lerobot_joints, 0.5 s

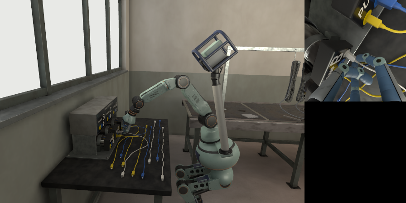R joints -17 20 88 -17 36 -153, 620 147 48, 43 1 -91, -91 0 -43, 19, tips 0 29 102, 11 5 144, -10 5 143. Torso joints 45. Base. Camera 342 1421 599, 5 -97 -24, -100 -6 3
{"j1.pos": -16.8, "j2.pos": 19.6, "j3.pos": 87.7, "j4.pos": -17.3, "j5.pos": 36.1, "j6.pos": -152.7, "grip.pos": 13, "thumb_x.pos": 0.0, "thumb_y.pos": 28.7, "thumb_z.pos": 101.8, "index_x.pos": 11.2, "index_y.pos": 5.2, "index_z.pos": 144.0, "middle_x.pos": -10.2, "middle_y.pos": 4.8, "middle_z.pos": 143.4, "t1.pos": 45.3, "forward.pos": 0.0, "left.pos": 0.0, "turn_left.pos": 0.0}

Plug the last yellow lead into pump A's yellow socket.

{"j1.pos": -16.7, "j2.pos": 19.8, "j3.pos": 87.4, "j4.pos": -17.3, "j5.pos": 36.1, "j6.pos": -152.8, "grip.pos": 21, "thumb_x.pos": 0.0, "thumb_y.pos": 28.6, "thumb_z.pos": 101.9, "index_x.pos": 17.4, "index_y.pos": 9.4, "index_z.pos": 146.3, "middle_x.pos": -17.1, "middle_y.pos": 9.3, "middle_z.pos": 146.3, "t1.pos": 45.3, "forward.pos": 0.0, "left.pos": 0.0, "turn_left.pos": 0.0}
